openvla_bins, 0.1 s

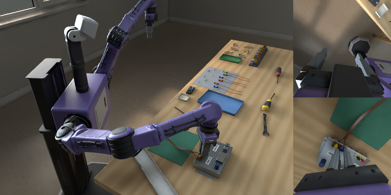R 237 224 991, 1 83 56, -14 -55 82, 16. L 22 -391 1449, 2 83 56, -10 56 -82, 94. Base. Camera 796, -2 -83 -56

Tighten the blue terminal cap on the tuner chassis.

127 127 129 127 94 105 42 128 128 128 128 128 128 255 128 128 128
